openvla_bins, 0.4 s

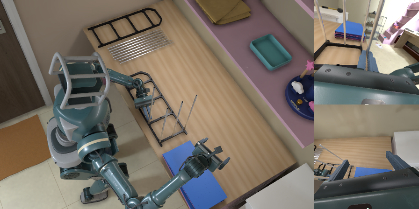R 248 191 1392, 53 -20 82, 71 64 -30, 110. L -45 73 1862, 30 91 -29, -94 24 -23, 7. Base. Camera 1728, 8 -49 -87

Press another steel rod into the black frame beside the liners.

128 128 128 128 128 128 255 127 133 137 128 128 128 0 128 128 128
